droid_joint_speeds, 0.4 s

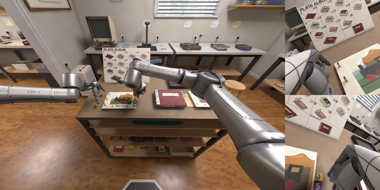R joints 80 26 -66 88 -133 99 -83, 639 32 53, -1 5 -100, 90 -43 -3, 0, tips 22 48 87, 19 50 134, 7 47 80, -11 44 72. L joints 80 81 -101 120 43 -37 91, 642 295 54, 1 -23 -97, -100 -3 0, 74, tips 9 11 133, 16 -112 134, 6 -47 80, -11 -43 71. Torso joints 691. Base. Head 0 42. Camera 140 4 516, 74 0 -67, 0 -100 0

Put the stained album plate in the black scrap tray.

[0.01, -0.02, -0.01, -0.01, -0.01, 0.01, 0.01, 1.00, 0.000, 0.000, 0.000, 0.000, 0.000, 0.000, 0.000, 0.000, 0.000, 0.000, 0.000, 0.000, 0.00, 0.00, 0.00, 0.00, 0.00, 0.00, -0.01, 0.28, 0.000, 0.000, 0.000, 0.000, 0.000, 0.000, 0.000, 0.000, 0.000, 0.000, 0.000, 0.000, 0.000, 0.000, 0.000, 0.000, 0.00, 0.00]
